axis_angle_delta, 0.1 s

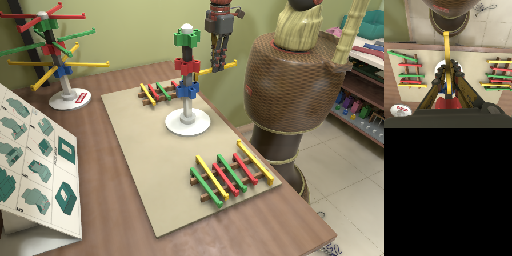R 382 73 226, 0 0 -100, -27 96 0, 11. Base. Camera 685 897 634, -20 -76 -62, -97 25 0

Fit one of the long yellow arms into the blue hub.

position: 0.1 -0.2 -0.2; gripper: 0.0
